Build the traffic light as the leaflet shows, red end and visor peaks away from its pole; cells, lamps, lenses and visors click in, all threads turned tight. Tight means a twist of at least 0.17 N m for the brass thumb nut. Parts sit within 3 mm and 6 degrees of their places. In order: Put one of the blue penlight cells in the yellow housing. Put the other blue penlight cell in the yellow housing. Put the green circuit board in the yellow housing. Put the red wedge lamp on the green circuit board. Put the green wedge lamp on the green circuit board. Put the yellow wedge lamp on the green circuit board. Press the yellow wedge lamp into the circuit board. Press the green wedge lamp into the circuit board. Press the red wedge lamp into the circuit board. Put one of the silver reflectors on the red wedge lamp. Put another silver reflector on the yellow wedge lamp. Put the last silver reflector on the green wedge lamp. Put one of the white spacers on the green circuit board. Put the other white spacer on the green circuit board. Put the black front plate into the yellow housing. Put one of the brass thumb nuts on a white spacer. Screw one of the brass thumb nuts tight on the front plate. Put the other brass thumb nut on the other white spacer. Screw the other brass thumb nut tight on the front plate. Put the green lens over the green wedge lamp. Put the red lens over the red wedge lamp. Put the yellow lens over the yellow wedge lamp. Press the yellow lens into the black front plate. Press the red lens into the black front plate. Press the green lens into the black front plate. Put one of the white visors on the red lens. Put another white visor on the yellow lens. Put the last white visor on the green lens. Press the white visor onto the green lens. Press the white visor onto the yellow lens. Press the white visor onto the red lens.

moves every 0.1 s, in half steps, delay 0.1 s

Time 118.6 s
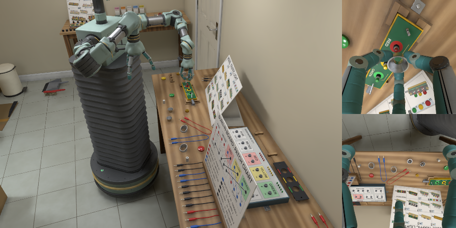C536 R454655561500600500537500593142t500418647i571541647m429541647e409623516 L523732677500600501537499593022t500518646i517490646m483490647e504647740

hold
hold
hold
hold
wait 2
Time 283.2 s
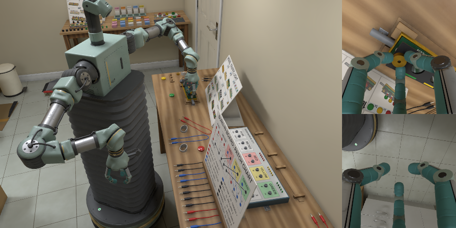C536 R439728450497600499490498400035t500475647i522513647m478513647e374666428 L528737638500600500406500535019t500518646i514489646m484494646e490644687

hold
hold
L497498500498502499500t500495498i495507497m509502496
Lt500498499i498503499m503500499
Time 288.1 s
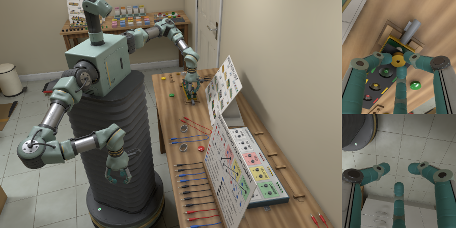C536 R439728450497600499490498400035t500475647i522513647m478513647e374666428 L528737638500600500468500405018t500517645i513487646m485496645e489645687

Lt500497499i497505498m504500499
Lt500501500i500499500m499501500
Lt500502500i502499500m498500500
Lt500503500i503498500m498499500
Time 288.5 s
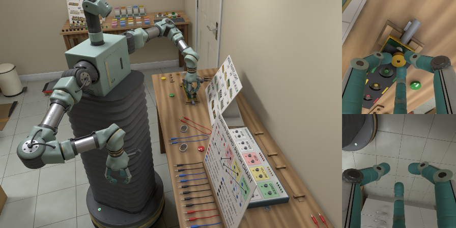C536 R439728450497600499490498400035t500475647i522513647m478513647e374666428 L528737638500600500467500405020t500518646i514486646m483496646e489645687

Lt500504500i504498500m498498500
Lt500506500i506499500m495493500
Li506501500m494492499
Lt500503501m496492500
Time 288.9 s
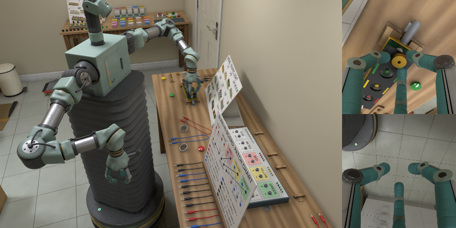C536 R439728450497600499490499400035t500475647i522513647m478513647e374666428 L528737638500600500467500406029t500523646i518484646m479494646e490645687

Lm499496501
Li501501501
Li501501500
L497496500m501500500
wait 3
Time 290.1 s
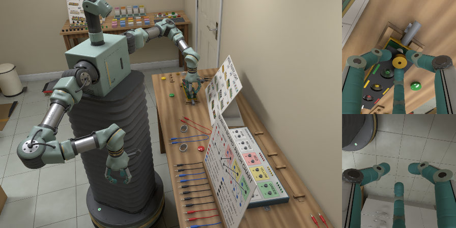C536 R439728450497600499490498400035t500475647i522513647m478513647e374666428 L528737638500600500467500405027t500521647i519489646m481489647e490645687

Lt500495500i496502500m501500499
Lt500500499i496503500
L500498500500504500500t500500499i496503500
L500498500500522500500i496503500
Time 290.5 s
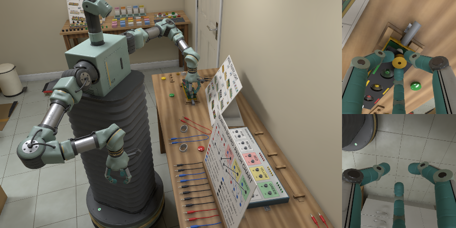C536 R439728450497600499490498400035t500475647i522513647m478513647e374666428 L528737638500600500467500405022t500519647i515491647m481489647e490645687

L498498499500544500500i499500500
L497498498500568500500t500493497i493504496m509505496
L496498499500584500500t500487494i487508491m516509492
L496498499498590499500t500487494i486510491m518509491
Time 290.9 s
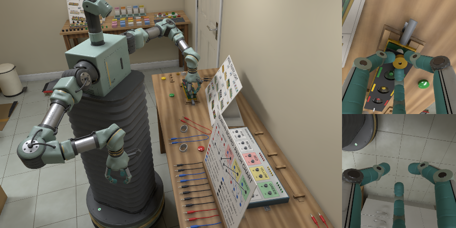C536 R439728450497600499490498400035t500475647i522513647m478513647e374666428 L529737637500600500447500415020t500518646i512492646m481490646e490645687

L496496499498588499500t500490496i490509494m516506493
L496496499500574500500t500489495i490511493m519505492
L496496499500558500500t500487494i489512492m521506490
L497498500500538500500t500486493i488512491m524507488
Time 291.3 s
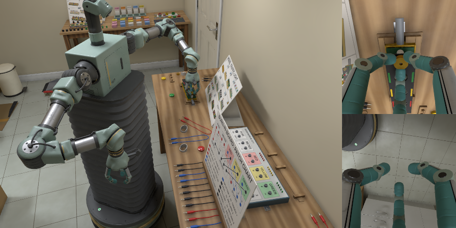C536 R439728450497600499490498400035t500475647i522513647m478513647e374666428 L528737637500600500416500445018t500517646i510492645m480492647e490645687

hold
Li489512491m523506489
hold
hold
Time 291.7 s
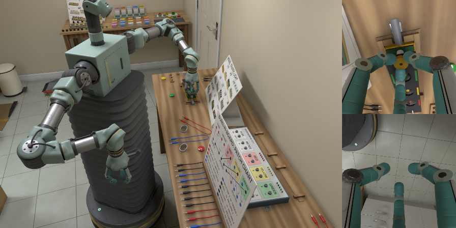C536 R439728450497600499490499400035t500475647i522513647m478513647e374666428 L528737637500600499410500456018t500517646i509492645m480491646e490645687

Lt499486493i490513492m524506489
Lt500489495i492508494m517506492
Lt500496498i497503498m506501498
L497496500503502500500t500501500i500499500m499500500
Lt500502500i502499500m499499500
Lt500503500i503499500m498498500
Lt500504500i504499500m497497500
Lt500507500i510496501m496496500
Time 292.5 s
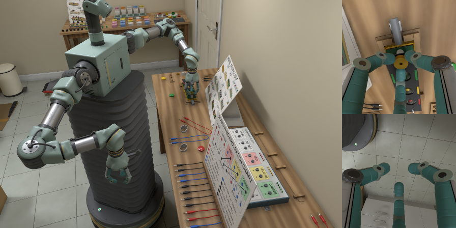C536 R439728450497600499490498400035t500475647i522513647m478513647e374666428 L528737637500600501410500456023t500520646i512491645m477491647e491645686

Lm500497500
Lt500503500i507497501
Li504499501
hold
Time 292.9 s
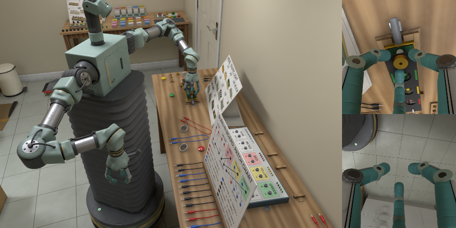C536 R439728450497600499490498400035t500475647i522513647m478513647e374666428 L528737637500600501410500456036t500526646i521487646m476487647e491645686

L499498502m501500500
hold
Lt500496500i496502500m504502500
L496498505498500499500i495503500m505503500
L495498506t500496500m505503500
L494498505t500496500i495503500m505503500
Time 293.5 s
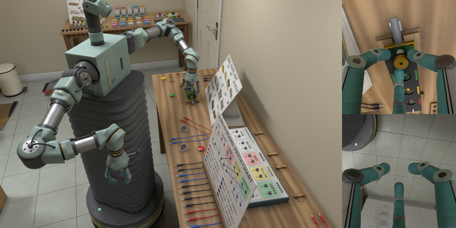C536 R439728450497600499490498400035t500475647i522513647m478513647e374666428 L528737637500600501410500456031t500523646i520488647m479488647e491645686

L495498504t500496500i495503500m505503500
Lt500496501i495503500m505503500
Lt500501500i495503499m500500499
Lt500497498i496503497m505503497
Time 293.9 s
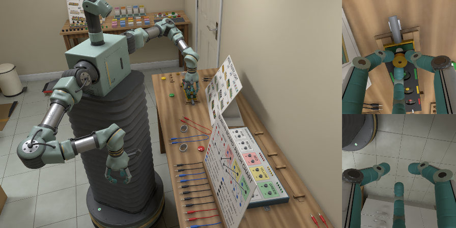C536 R439728450497600499490498400035t500475647i522513647m478513647e374666428 L528737638500600500410500456021t500520647i515491647m483490648e490645687

L497498500499504502500t500491495i489507493m513508493
L497498500499522502500t500488495i487508492m516510492
L497496500500544500500
L497496500500568500500t500490496e508490496
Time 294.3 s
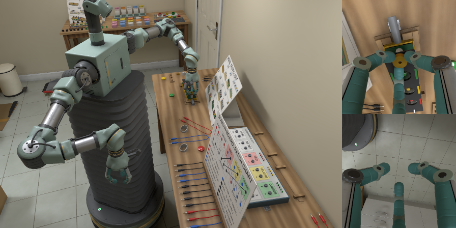C536 R439728450497600499490498400035t500475647i522513647m478513647e374666428 L528737638500600500408500461019t500518646i513492646m484491646e490645687

L497496500500584500500i487509492m516508492
L497498500500590500500t500488494i486511491m519508490
L497498500500586500500t500486494i485514490m521508489
L497498500498574499500t500485493i486516489m522507488
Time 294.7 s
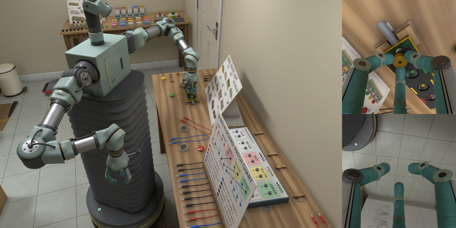C536 R439728450497600499490498400035t500475647i522513647m478513647e374665428 L528737638500600500400500501019t500518646i511488646m483494646e490644687

L496496499498560499500i487518489m522505489
Li488520489
L497496500500522500500i488521489m523502489
hold
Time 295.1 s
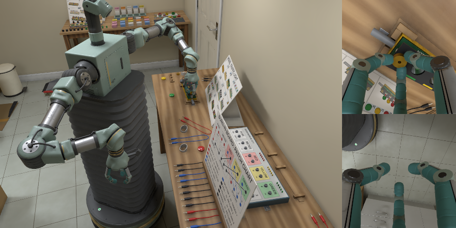C536 R439728450497600499490498400035t500475647i522513647m478513647e374666428 L528737638500600499405500530018t500518646i511488646m483495646e490643687

hold
Li488521489m524500489
hold
Lt500489495i488513492m517504492
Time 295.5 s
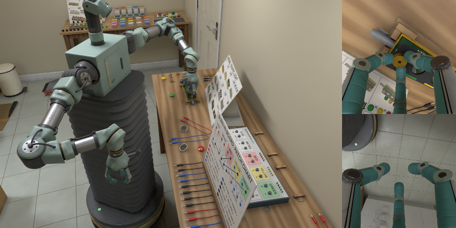C536 R439728450497600499490498400035t500475647i522513647m478513647e374666428 L528737638500600499405500532018t500518646i512490646m484494646e490643687

L497496500501500498500t500496499i496505498m506501498
Lt500501500i500499500m499501500
Lt500502500i501499500m498500500
L497498500t500503499i502498499m497499499
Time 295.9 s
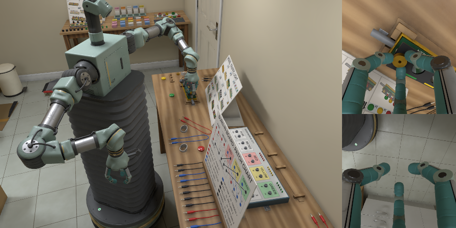C536 R439728450497600499490498400035t500475647i522513647m478513647e374666428 L528737638500600500405500532022t500520647i513488647m482494647e490643687

Lt500504499i503498499m497498499
Lt500506500i509497500m495495500
Lt500504501i508499501m497495501
Lm498495501
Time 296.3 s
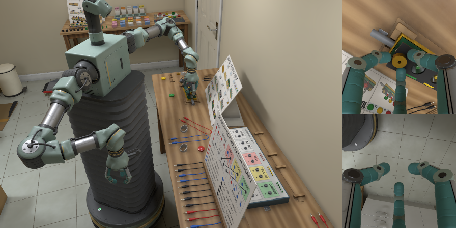C536 R439728450497600499490498400035t500475647i522513647m478513647e374666428 L527737638500600500405500532032t500525646i518486646m478491646e490643687

Li503501500
hold
Lm500499500
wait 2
L498496499500496500500
L498496499500492500500
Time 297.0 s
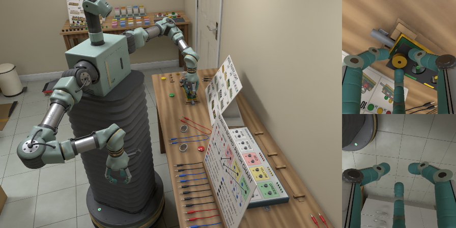C536 R439728450497600499490498400035t500475647i522513647m478513647e374666428 L527737638500600500405500532037t500526647i523487646m477487647e490643687

L498496499500478500500
L497498500500460500500
L499498502500426500500
L499498502500394500500
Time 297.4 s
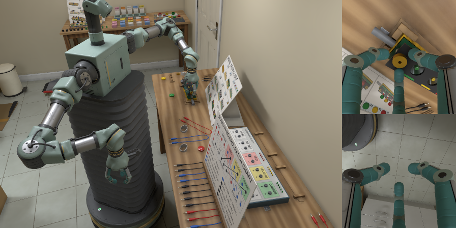C536 R439728450497600499490498400035t500475647i522513647m478513647e374666428 L527737638500600500402500520037t500526647i523487646m477487647e490643687

L499498502500368500500
L497498500500362500500
L497498500500394500500
L497496500500436500500
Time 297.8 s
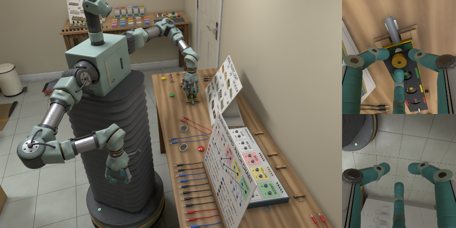C536 R439728450497600499490498400035t500475647i522513647m478513647e374666428 L528737638500600500409500458037t500526647i523487646m477487647e490645687

hold
hold
hold
hold
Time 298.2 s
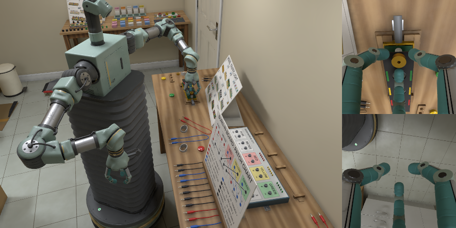C536 R439728450497600499490498400035t500475647i522513647m478513647e374666428 L527737638500600500419500441037t500526647i523487646m477487647e489645687

L500498500t500495500i497502500m504502500
L501500498i496502500m505503500
Lt500495500i496502500
Lt500495500i496503500m505503500
Lt500495500i496503500m505503500
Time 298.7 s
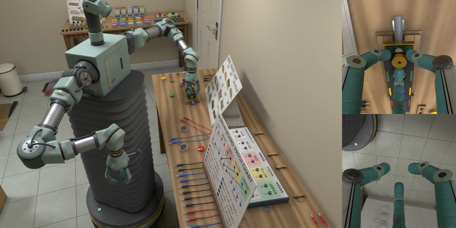C536 R439728450497600499490498400035t500475647i522513647m478513647e374666428 L528737638500600500419500441028t500521647i520488646m481489647e490645687

Lt500495500i496503500m501500500
Lt500500499i496502500
L500498500500504500500i496502500
L499498502500522500500t500495498i497502499m505503498
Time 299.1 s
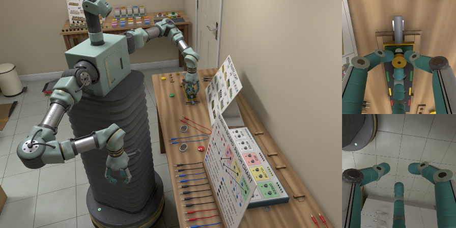C536 R439728450497600499490498400035t500475647i522513647m478513647e374666428 L528737638500600500419500441022t500518647i516491647m482489647e490645687

L499498502500544500500t500489496i491505495m512507494e507490498
L497498500498568499500t500486495i488507493m516509492
L497498500498582499500
L497498500500588500500i489509493
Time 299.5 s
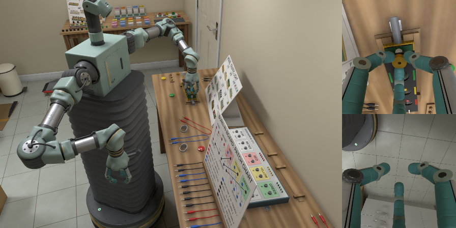C536 R439728450497600499490499400035t500475647i522513647m478513647e374666428 L528737638500600500410500456019t500517646i513491646m482491647e490644687

L497498500500586500500i489511493m518507492
L497498500500574500500t500487494i489514492m520506491
L499498502500560500500t500485493i488517490m523505489
L499498502498540499500t500484492i488519489m525503489
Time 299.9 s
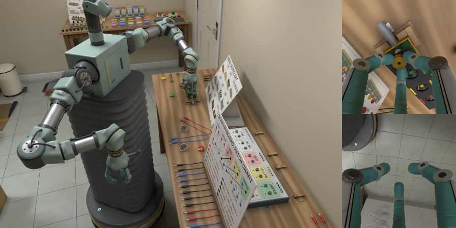C536 R439728450497600499490498400035t500475647i522513647m478513647e374666428 L527737638500600500400500498019t500516647i511488646m481495646e490644686

Li489520489m525501489
Li488522489m524499490
L498498499501504498500
Li489524488m524497490
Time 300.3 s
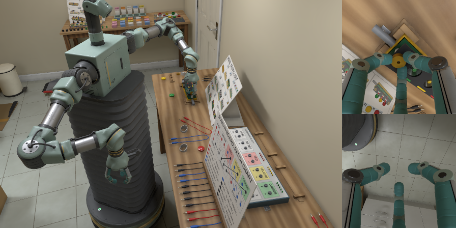C536 R439728450497600499490498400035t500475647i522513647m478513647e374666428 L527737638500600499401500515018t500516647i512487646m483497646e490644687

hold
Lm525495490
Lt499486493i483516488
Lt499489494i482502491m524499489
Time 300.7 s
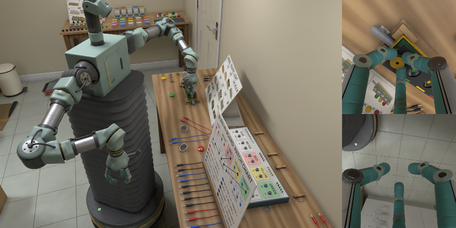C536 R439728450497600499490498400035t500475647i522513647m478513647e374666428 L527737638500600501401500515015t500513645i517503644m483493646e490644687

Lt499492495i490492499m521503489
Lt499493497i495496500m515505492
Lt500498499i498498500m506501498
L506498492t500501500i501500500m500499500
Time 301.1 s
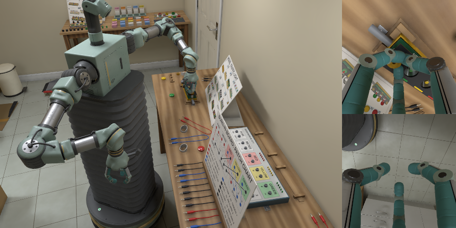C536 R439728450497600499490498400035t500475647i522513647m478513647e374666428 L526737639500600501401500515010t500510644i509508639m486491645e490644687

Lt500501499i501498500m499498500
Lt500502499i502497500m499497500
Lt500502499i502496501m499496500
Lt500510501i512489505m494492500
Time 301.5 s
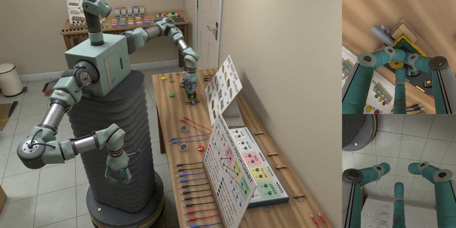C536 R439728450497600499490498400035t500475647i522513647m478513647e374666428 L527737638500600501401500515017t500514645i512510638m482493646e490644687

Lt500512501i514481507m494492500
Lt500512501i515480507m495496500
Lt500504501i504485504m499500501
Lt500500501i499494502
